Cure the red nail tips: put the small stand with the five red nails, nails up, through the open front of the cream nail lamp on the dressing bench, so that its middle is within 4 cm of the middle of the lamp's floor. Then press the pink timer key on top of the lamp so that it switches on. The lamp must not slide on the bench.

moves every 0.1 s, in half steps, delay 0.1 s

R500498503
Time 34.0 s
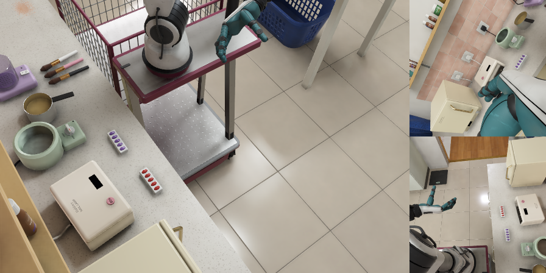C557 R532686441517509402410543489096t515488623i521606624m504606625r487607622e476613502

Rm500498500
Ri498500500m500481499r500489501
Ri496500500m500456485r500458494
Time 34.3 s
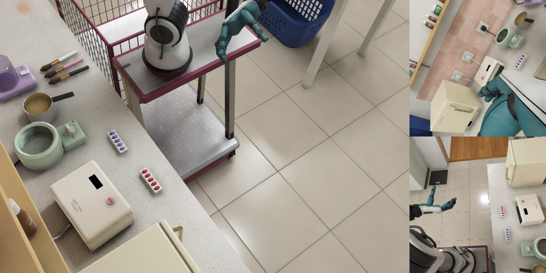C557 R532686441517509402411543489096t515488623i521606624m504600625r487604622e476613502

Ri495500500m502445462r502437467
Rm502460457r503450448
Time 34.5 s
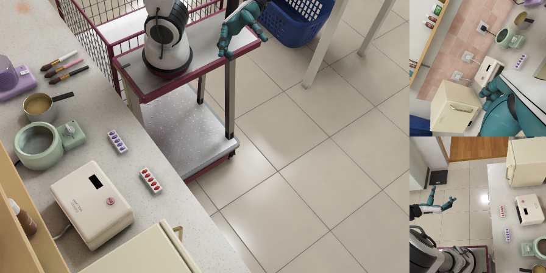C557 R532686441517509402411543489080t515488623i517606624m504560608r488561613e476613502

Ri498500500m502484470r502479458
Rm501496488r501497480
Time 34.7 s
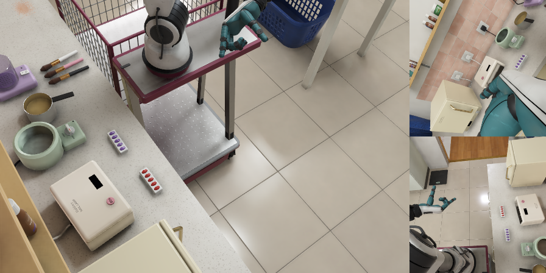C557 R532686441517509402411543489071t515488623i516604624m506544581r490540575e476613502

Rm500499494r500499493
Rt500501500i500499500m500500495r500500495
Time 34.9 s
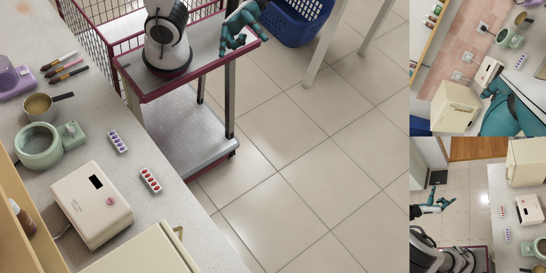C557 R532686441517509402411543489071t515488623i515605624m506543578r490539570e476613502

R499502496500502497500t500512501i500489501
R496510485501502492500t500515501i500487501
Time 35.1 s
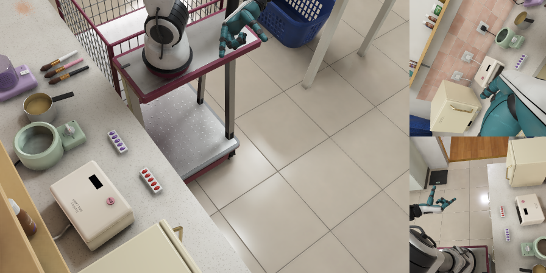C557 R532686441516509402411544489066t515492624i515601625m506544574r490540567e476613501

R494522469505506484500t500515501i500485501
R491534452509508476500t500509500i500493500
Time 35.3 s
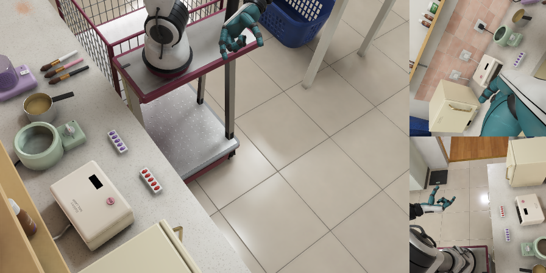C557 R531688437515509402413549491050t515502624i515591625m506544574r490540566e476613501

R488544439510510470500t500510500i500488500m500500499r500500499
R483550432510512467500t500505500i500495500m500499500r500501500
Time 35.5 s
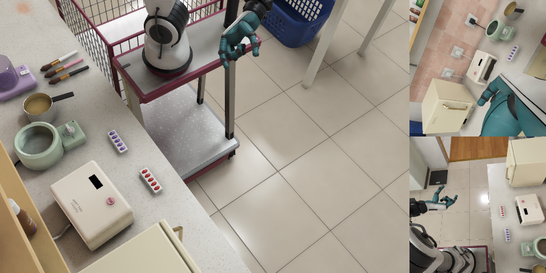C557 R530693431513511401418557496042t515508624i515586625m506544574r490540566e477613500

R479552430510512464500t500512500i500489500m500500499r500500499
R476550430510512464500t499500500i500501500m500500501r500500501
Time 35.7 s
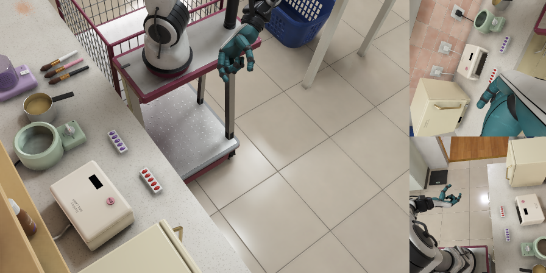C557 R528698424510513401426567502035t515512624i515581625m506543574r490540566e479613499

R472550431512510463500t500498500
R471548432511510461500
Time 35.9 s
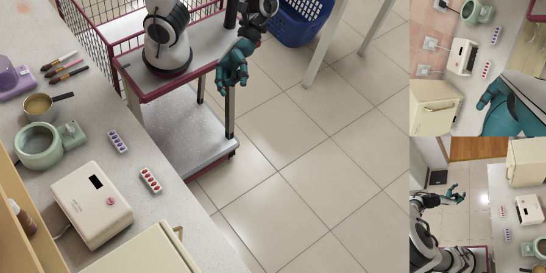C557 R525704416507516402436576507035t515512625i515581625m506544574r490540566e480613498

R467546437509510463500
R464548440510510464500
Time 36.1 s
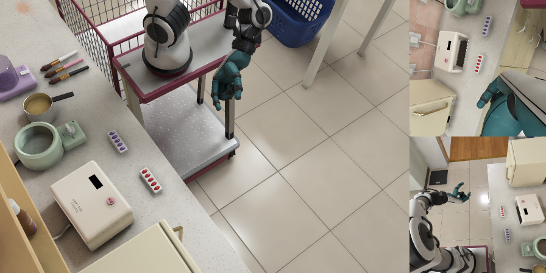C557 R522709409506518402447584512038t515510625i515583625m506544575r490540567e481613497

R462548444510510464500
R460544448510510464500
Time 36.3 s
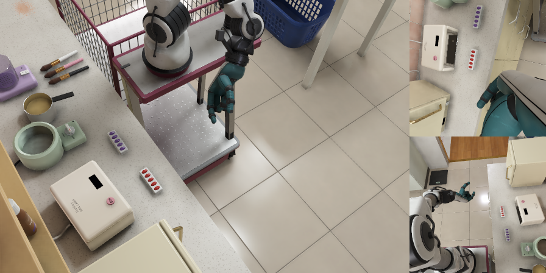C557 R518714403504521402458589517038t515510625i515583625m506544575r490540567e482613495

R458544452510508464500
R456544456511508461500
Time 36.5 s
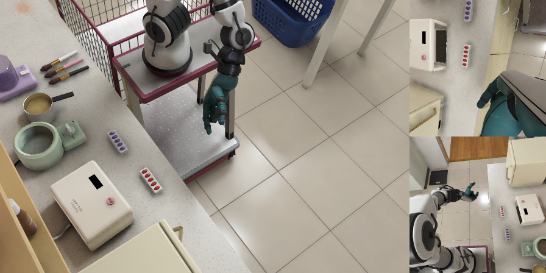C557 R515718399504523403467592521038t515510625i515583625m506544575r490540567e482613494

R455544461512508463500
R454542467513508465500
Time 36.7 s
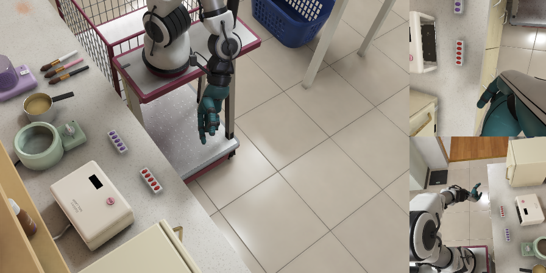C557 R510724393504527404484595526038t515510625i515583625m506544575r490540567e484614491

R460534478512508470500
R473522488509506478500
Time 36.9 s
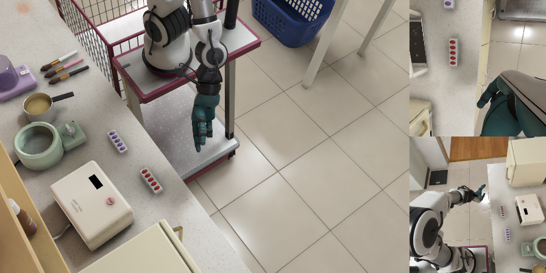C557 R505728390505531405495595531038t515510625i515583625m506544575r490540567e485614488

R482514493506502485500
R485512497504502489500
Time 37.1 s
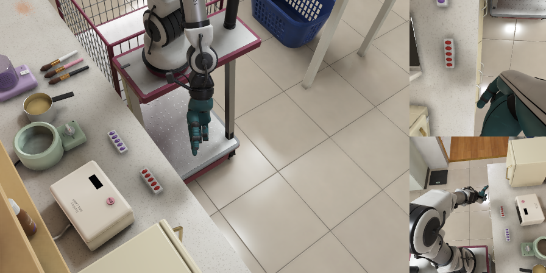C557 R504730389505533406500594533038t515510625i515583625m506544575r490540567e485614488

R484512495504502489500
R486512495504502489500e498502481
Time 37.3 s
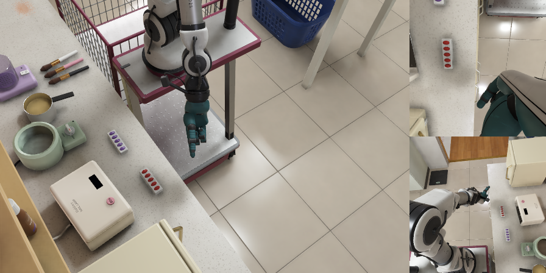C557 R502732388506534406505594535038t515510625i515583625m506544575r490540567e486614486

R481514492505504484500e492502476
R474520495509506478500e487504473
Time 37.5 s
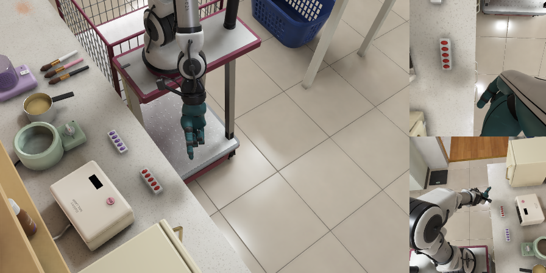C557 R500734387507535407510593536038t515510625i515583625m506544575r490540567e485614484

R468526497513506475500e486506465
R463530501517504472500e490506460
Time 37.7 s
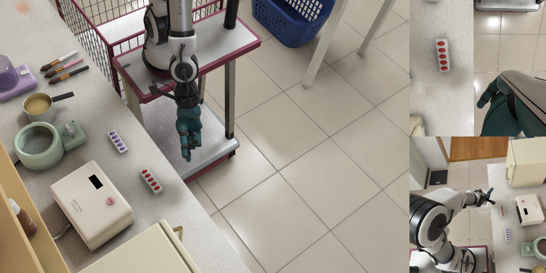C557 R497737387508539408519590539038t515510625i515583625m506544575r490540567e484615480

R460530500517506469500
R460530503517508467500
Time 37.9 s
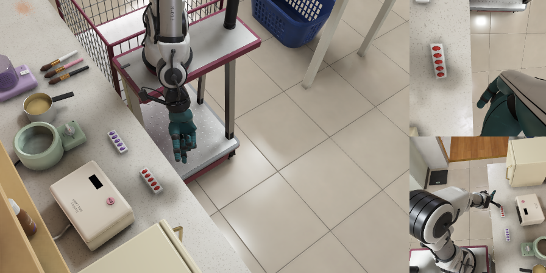C557 R493740386510543410529585544038t515510625i515583625m506544575r490540567e483616476

R458530507519508465500
R459530512520506467500
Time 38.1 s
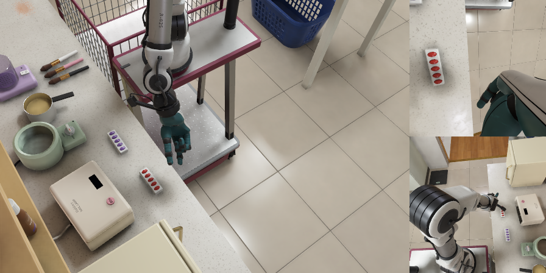C557 R489744387513548413541577549038t515510625i515583625m506544575r490540567e482617471

R461526512518506468500
R460526513518506468500
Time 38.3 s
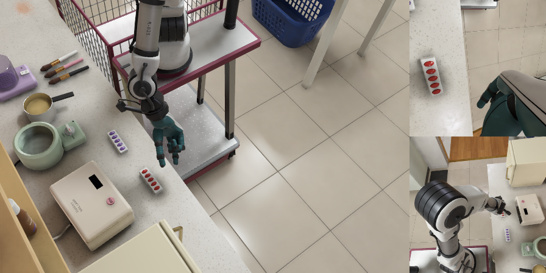C557 R485747388517552416550568553038t515510625i515583625m506544575r490540567e480619465

R459526516520506467500
R462524519520506467500
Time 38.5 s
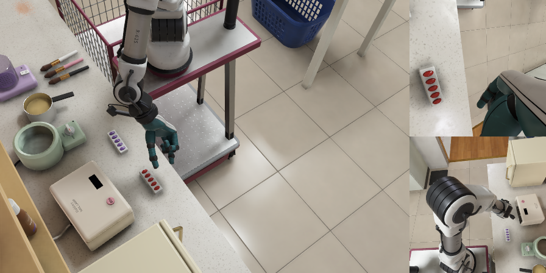C557 R481750390522556420559558556038t515510625i515583625m506544575r490540567e478621458

R462522519521506469500
R463524521521506469500
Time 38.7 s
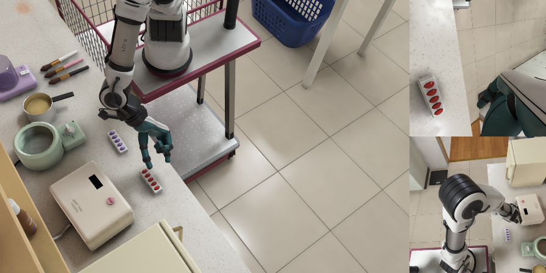C557 R477753392526559424567546559038t515510625i515583625m506544575r490540567e474624452

R463524521521504469500
R461526522521504469500
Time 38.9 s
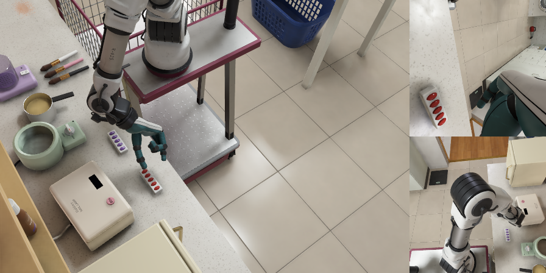C557 R473756394532561428572534561038t515510625i515583625m506544575r490540567e470628446

R460526520521504469500
R461524522520506470500
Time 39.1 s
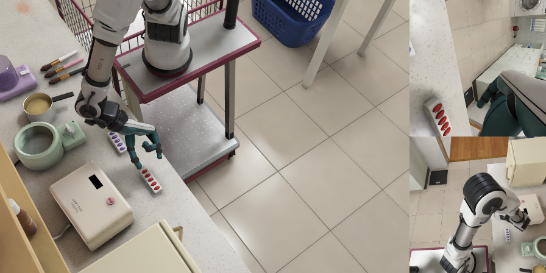C557 R469759396538563432576521562038t515510625i515583625m506544575r490540567e465633439

R466522521518506471500
R473518518513504477500
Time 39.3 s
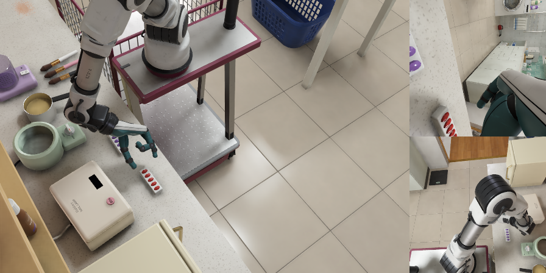C557 R466761398543563436579508561038t515510625i515583625m506544575r490540567e459638434

R483512511509502486500
R490504507504500492500
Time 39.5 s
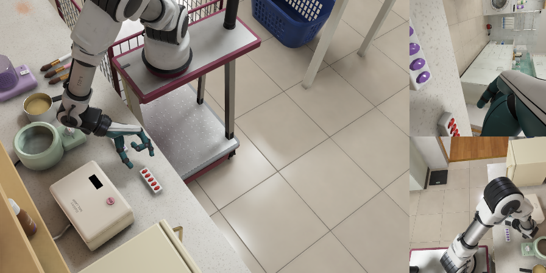C557 R464763399546563437580501560038t515510625i515583625m506544575r490540567e456641431

hold
R500498503500500500500
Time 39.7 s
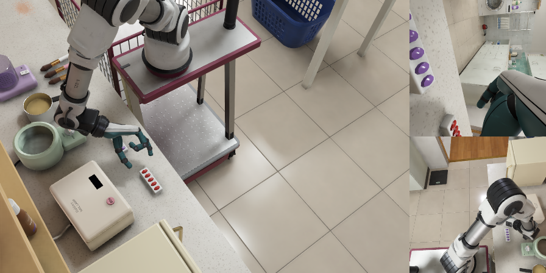C557 R463763399547563438580500560038t515510625i515583625m506544575r490540567e455642430

hold
R501498502t500505500i500495500
R506510495t500507500i500493500m500500499r500500499
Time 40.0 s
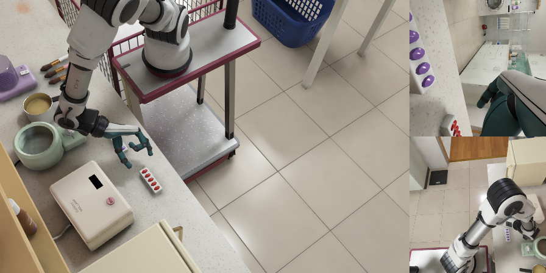C557 R463763399547563438580500560038t515510625i515583625m506544575r490540567e455642430

R511526489t500503500i500497500m500500499
R512538486t500509499i500491499r500500499
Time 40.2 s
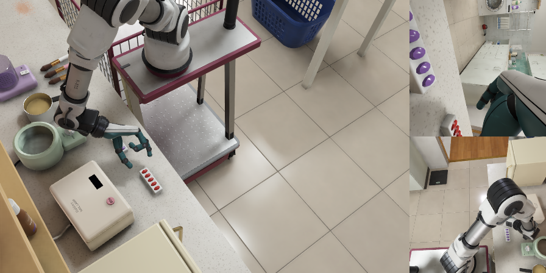C557 R464764399547563438580500560032t515514625i515579625m506544574r490540566e455643430

R510542487t499500500i500501500m500500501
R508538491500498500500t500499500m500500501
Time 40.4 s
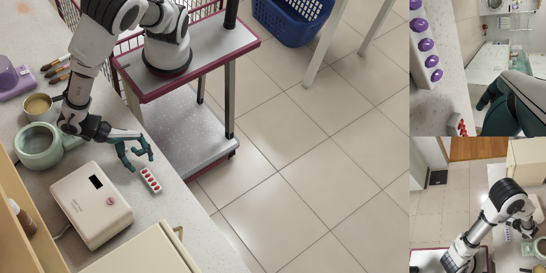C557 R465770397547563438580500560025t515519624i515574625m506544574r490540566e454648425

R506532495r500500501
R503518498
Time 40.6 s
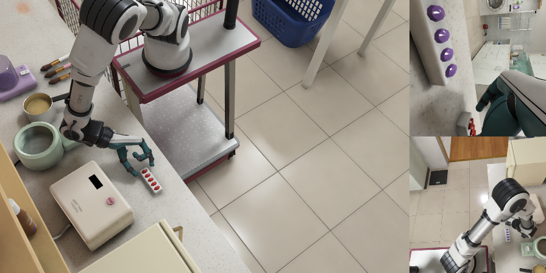C557 R466774396548563439579500561029t515517624i515578625m506544575r490540566e454651422

hold
hold
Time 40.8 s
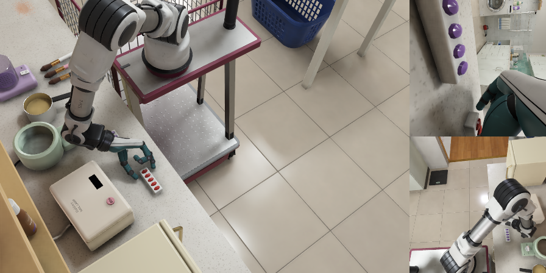C557 R467776395548563439579500561030t515516624i515578625m506544575r490540566e453652421

hold
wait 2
R501494504
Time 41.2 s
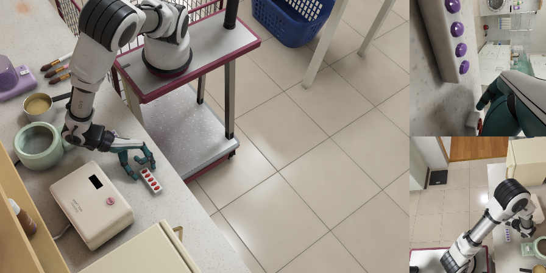C557 R467776395547563439579500561030t515516624i515578625m506544575r490540566e453652421

R499492506
hold
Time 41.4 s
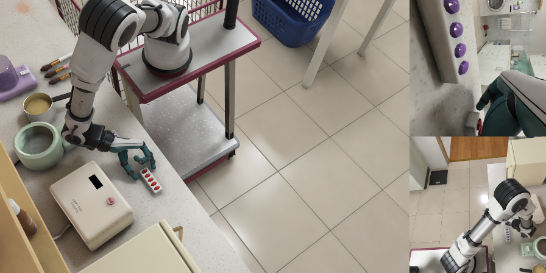C557 R467775396547563439579500561030t515516624i515578625m506544575r490540566e453651422

R500496503
hold
Rt500506500i500495500
hold
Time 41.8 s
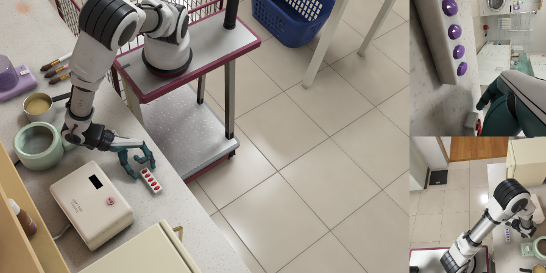C557 R466775396547563439579500561030t515516624i515578625m506544575r490540566e453651422

Ri500495500
Rt500504500i500495500
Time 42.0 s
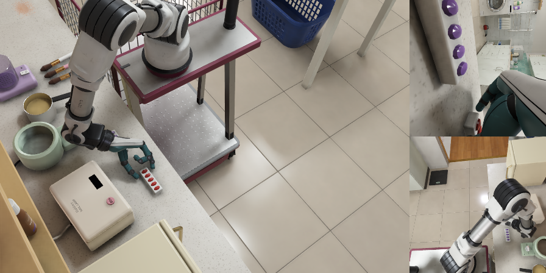C557 R466775396547563439579500561023t515521624i516574625m506544575r490540566e453651422

Rt500504500
Rt500504500i500495500
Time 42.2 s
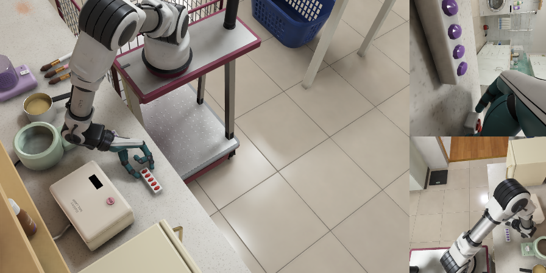C557 R466775396547563439579500561020t515522624i516571625m506544575r490540566e453651422

Rt500504500i500495500
Rt500504500
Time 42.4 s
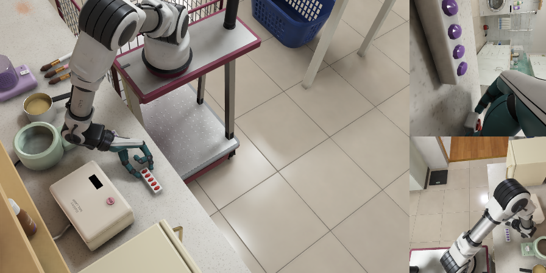C557 R466775396547563439579500561016t515525624i516569625m506544575r490540566e453651422

Rt500504500i500495500
Rt500502499i500497499
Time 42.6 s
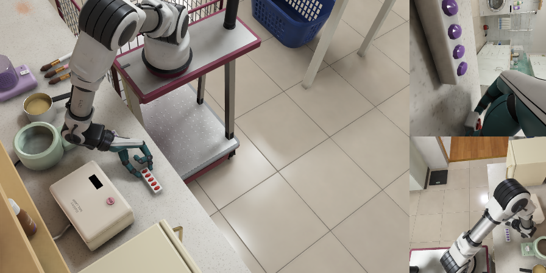C557 R466775396547563439579500561013t515527625i516567626m506544575r490540566e453651422

Rt501509498i501491498m500500498r500500498
Rt501515495i502485495m500500497r500500497
R501496502t501517495i502484495m500500497r500500497
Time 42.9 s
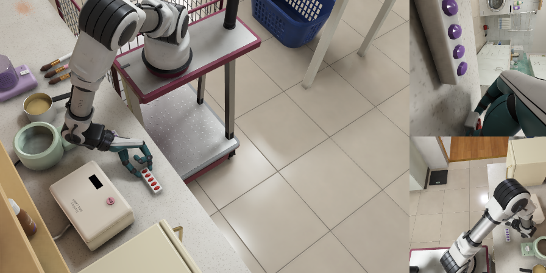C557 R466775396547563439579500561012t515527624i516566625m506544573r490540565e453651422

R502484499500506500500t501517495i502483495m500500497r500500497
R502470496500512500500m500500497r500500497
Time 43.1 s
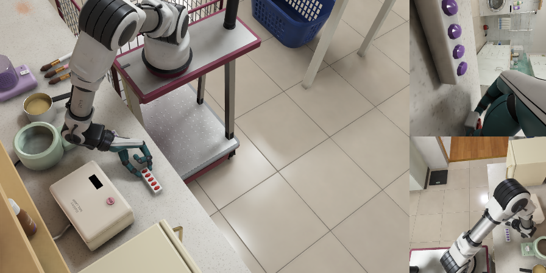C557 R467774395547563438580500560012t515528624i516565625m506544571r490540563e454651422

R501468494498520501500m500500497r500500497
R498476491498528501500i502484495m500500497r500500497
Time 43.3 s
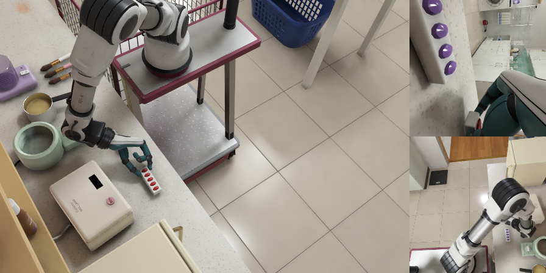C557 R467771394543563435584500555012t515528624i515565625m506544569r490540561e455647425

R494486489497534500500
R494492489497536500500m500500497r500501497
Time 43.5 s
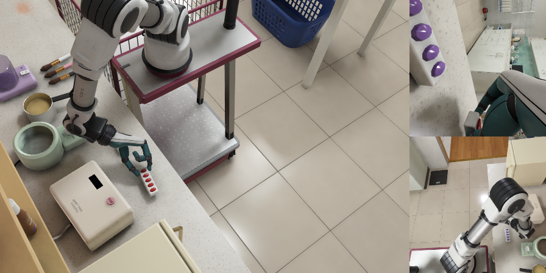C557 R466770393534563430589501545012t515528624i515565625m506544567r490540559e455645427

R494498489497538500500
R497498490500536500500m500500497r500501498
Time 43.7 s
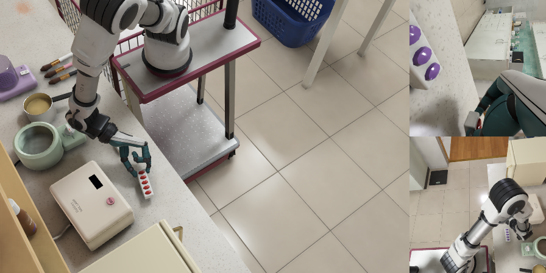C557 R465770391525562426595501532012t515528624i515565625m506544566r490541557e454644428

R497498492500528500500
R496496495498518501500m500501498r500501499
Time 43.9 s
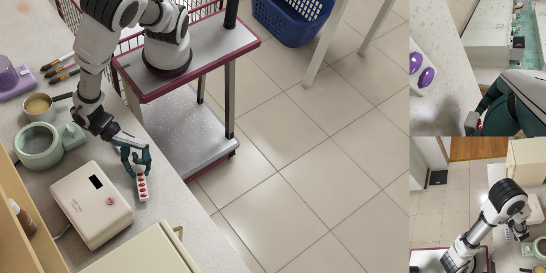C557 R464770390517563424598501522012t515528624i515565625m506544564r490541557e455644429

hold
hold
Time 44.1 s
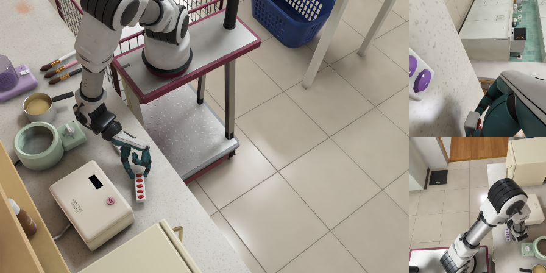C557 R463770389514562423598501518012t515528624i515565625m506545563r490542556e455643429

hold
R500496500500506500500
R498496497499514498500
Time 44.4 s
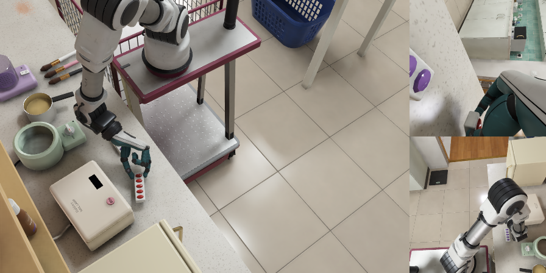C557 R463770389513562423598501518012t515528624i515565625m506545563r490542556e455643429

R491498492499524498500
R487498487498530501500
